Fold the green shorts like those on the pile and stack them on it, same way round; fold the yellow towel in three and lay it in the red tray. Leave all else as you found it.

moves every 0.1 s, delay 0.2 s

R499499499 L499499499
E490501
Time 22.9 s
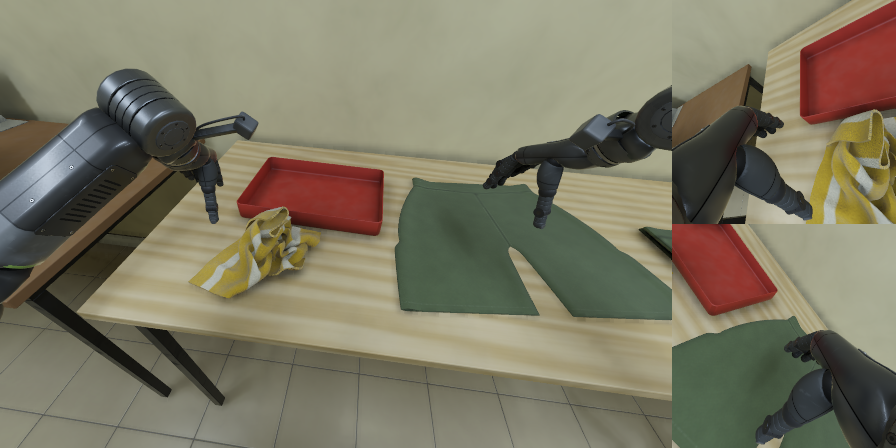C542 R585568345500600500471500596096t515488623i521606624m504606625r487607622l472604602e632530255 L445579351500600500529500404096t515512623i521394624m504394625r487393622l472396602e404564275 E483533

E464505
E431509
R500498498 E405513
E396514
E409512
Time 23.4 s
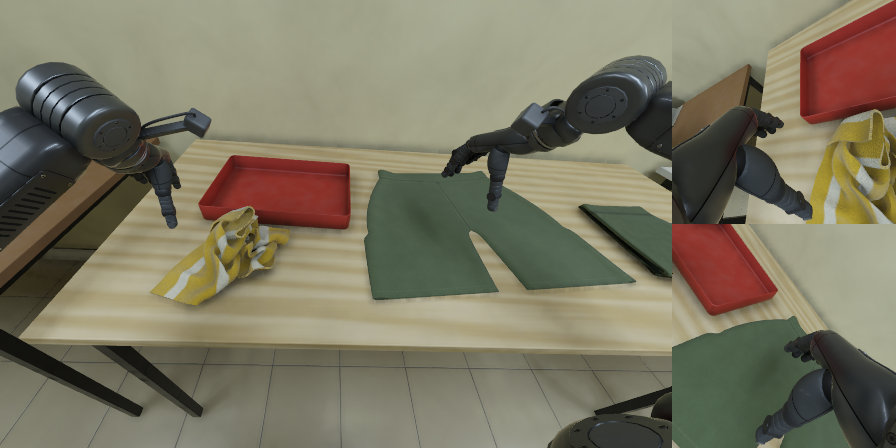C543 R563568358500600500455500589096t515488623i521606624m504606625r487607622l472604602e626530278 L425578340500600500545500411096t515512623i521394624m504394625r487393622l472396602e397564257 E473534

E439508
hold
hold
hold
hold
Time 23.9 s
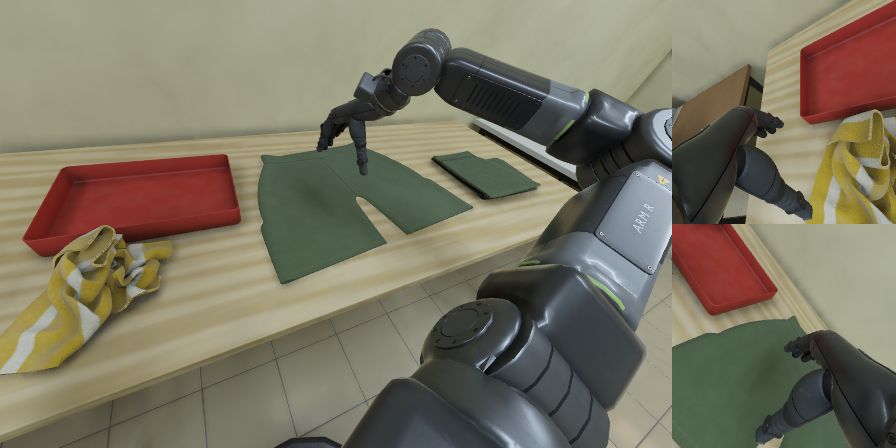C543 R511568372500600500425500566096t515488623i521606624m504606625r487607622l472604602e599529320 L389578304500600500575500434096t515512623i521394624m504394625r487393622l472396602e394564217 E452537

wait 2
E502501
E517514
E545538
E578567
E604588
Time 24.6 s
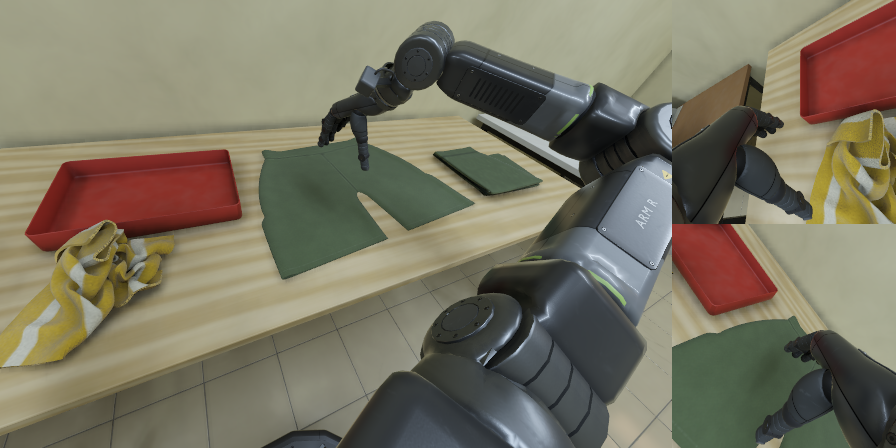C545 R515567372500600500427500568096t515488623i521606624m504606625r487607622l472604602e601529318 L391577307500600500573500432096t515512623i521394624m504394625r487393622l472396602e393563220 E453539

E612595
E601585
E571560
hold
hold
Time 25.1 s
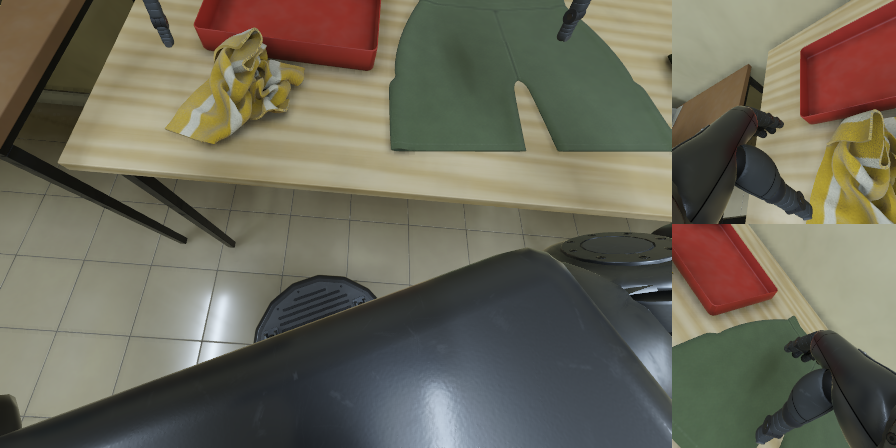C573 R584559353500600500471500596096t515488623i521606624m504606625r487607622l472604602e632521263 L444569359500600500530500404096t515512623i521394624m504394625r487393622l472396602e403555282 E483564

hold
hold
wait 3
B501500497
B503498491
B506496481
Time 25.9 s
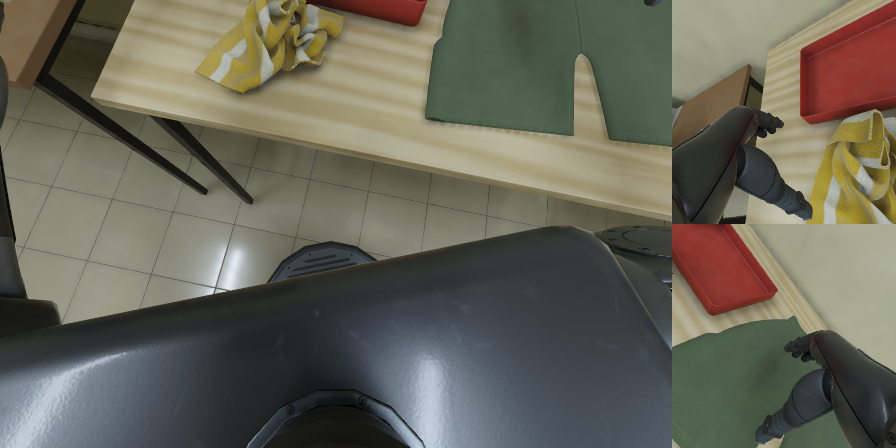C578 R594558347500600500479500598096t515488623i521606624m504606625r487607622l472604602e634520253 L455568365500600500521500402096t515512623i521394624m504394625r487393622l472396602e408554292 E488569

B509494471
B511493462
L500499499 B514491454
B516489446
B518488439
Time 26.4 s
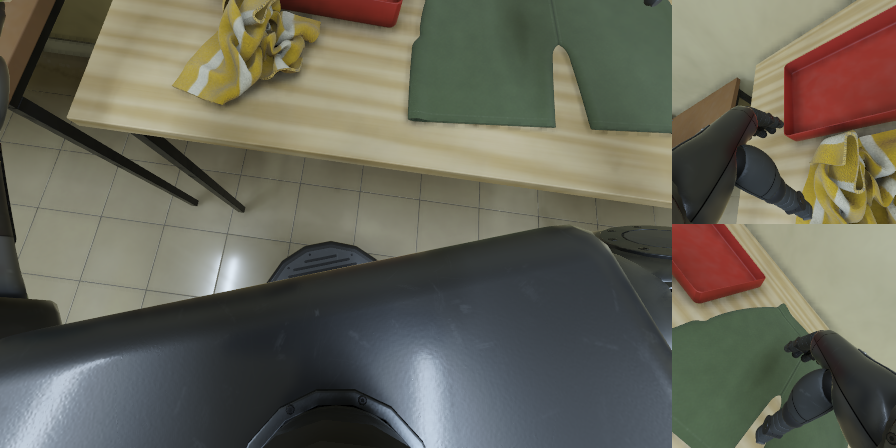C578 R594558347500600500479500598096t515488623i521606624m504606625r487607622l472604602e634520253 L455569365500600500521500402096t515512623i521394624m504394625r487393622l472396602e408554292 E488569

B519487434
B521485429
B523484424
B523484420
B523483420
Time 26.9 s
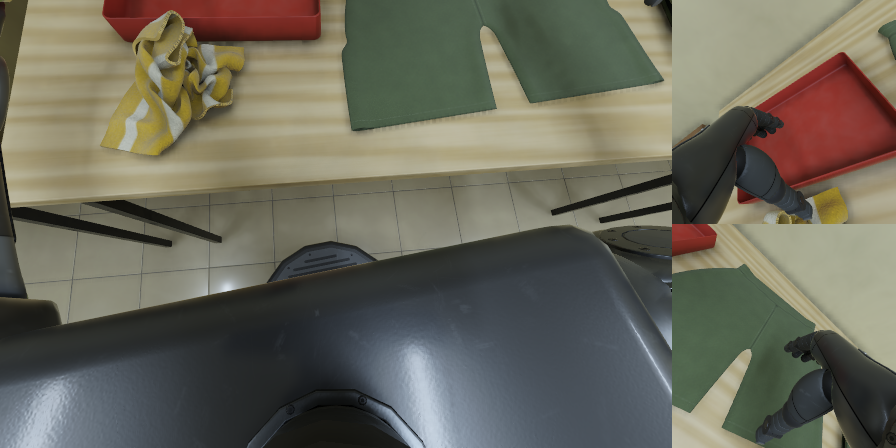C578 R594558347500600500479500598096t515488623i521606624m504606625r487607622l472604602e634520253 L456569365500600500521500402096t515512623i521394624m504394625r487393622l472396602e408554292 E488569

R499498498 B524483420
B524484420
B522484421
B522484424
B521485429
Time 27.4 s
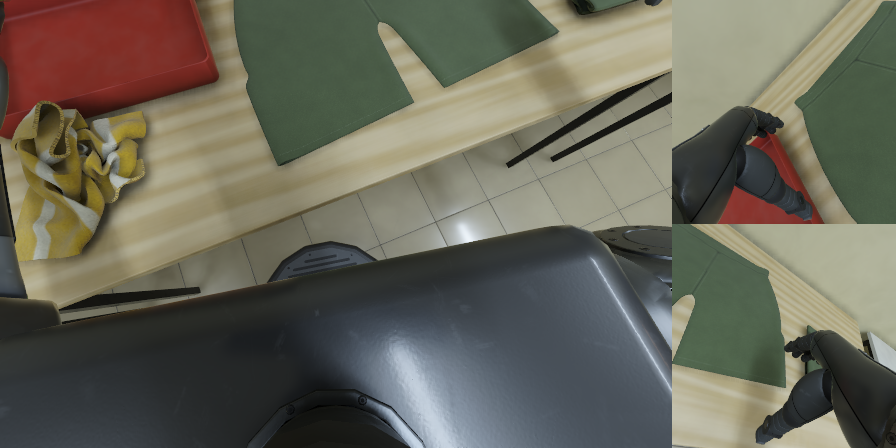C578 R594558347500600500479500598096t515488623i521606624m504606625r487607622l472604602e634520253 L455568365500600500521500402096t515512623i521394624m504394625r487393622l472396602e408554292 E488569

B520486433
B518488439
B516490447
B513491455
B511493463
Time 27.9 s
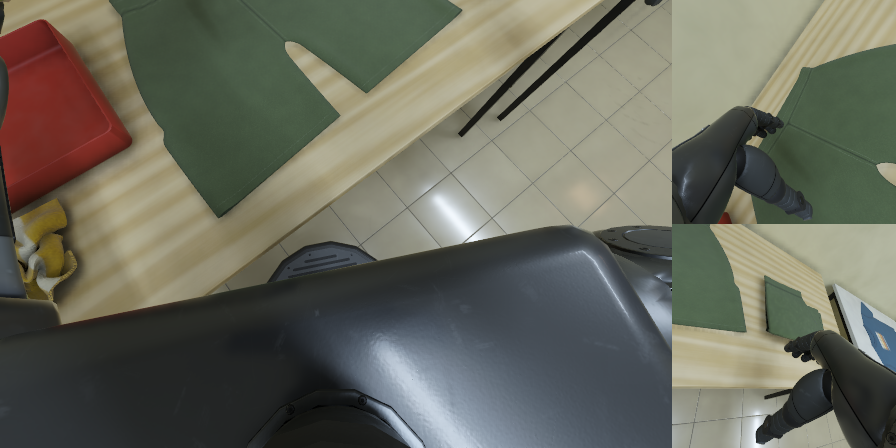C578 R594558347500600500479500598096t515488623i521606624m504606625r487607622l472604602e635520251 L455569364499600500521500402096t515512623i521394624m504394625r487393622l472396602e409554294 E488569

B508495472
B506496482
B503498491
hold
hold
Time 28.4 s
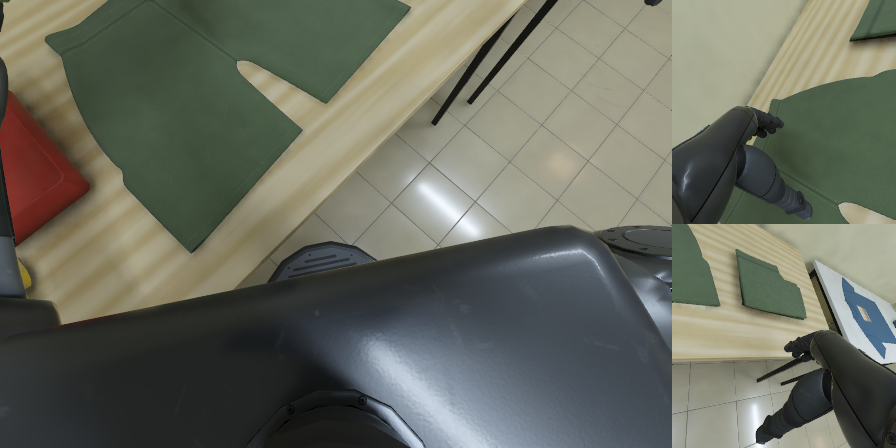C578 R594558347500600500479500598096t515488623i521606624m504606625r487607622l472604602e634520253 L455568364500600500521500402096t515512623i521394624m504394625r487393622l472396602e407554292 E488569

hold
hold
hold
hold
hold
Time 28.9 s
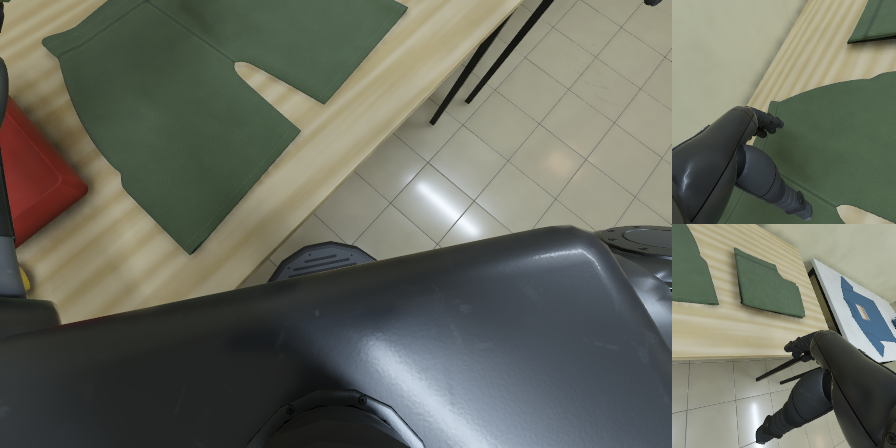C578 R594558347500600500479500598096t515488623i521606624m504606625r487607622l472604602e634520253 L455568365500600500521500402096t515512623i521394624m504394625r487393622l472396602e408554292 E488569

hold
E510488
E531461
E557429
E575407
E577405
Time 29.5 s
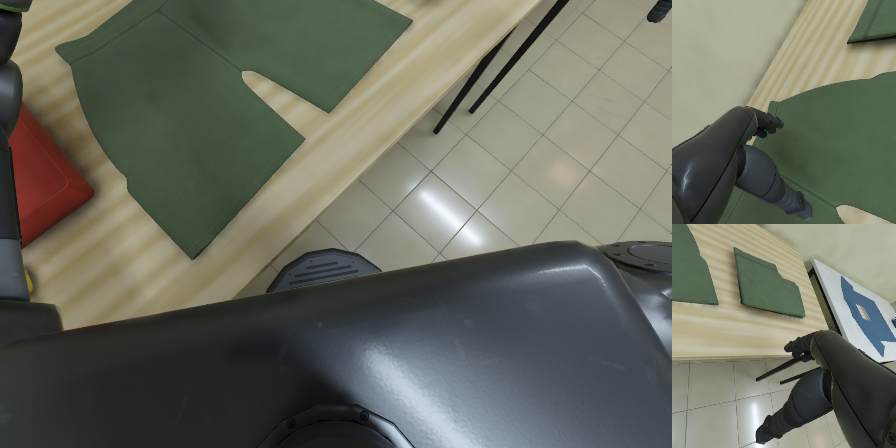C575 R598559342500600500483500599096t515488623i521606624m504606625r487607622l472604602e634520247 L461569365500600500517500401096t515512623i521394624m504394625r487393622l472396602e410555295 E491566

E560425
hold
hold
hold
hold
